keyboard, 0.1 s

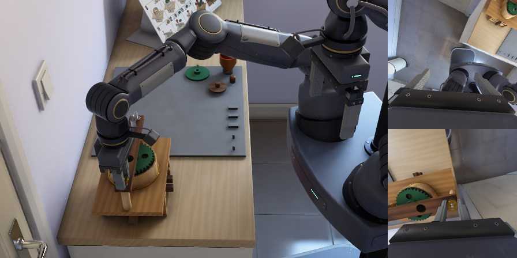R -197 883 867, 1 100 0, -18 0 -98, 24. L 211 577 719, 0 100 0, -25 0 97, 110. Base. Camera 1070, -2 65 76, 100 4 0

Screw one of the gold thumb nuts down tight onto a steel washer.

R> e11 x24
